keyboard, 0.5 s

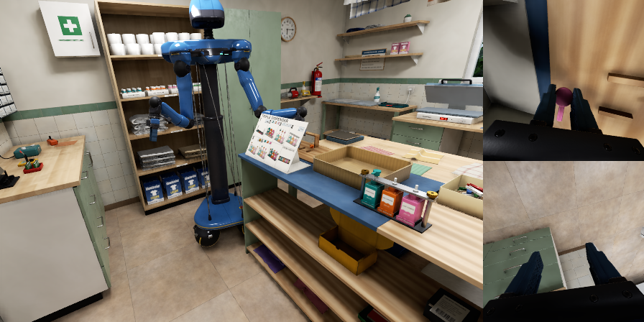R -565 374 1400, -15 95 -29, 50 -18 -85, 69. L 336 500 1509, -20 94 -27, 89 29 34, 26. Base. Camera 555, -2 36 93, 100 5 0

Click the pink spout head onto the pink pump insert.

L> d30 r54 s18 k2 e15 l13 x26
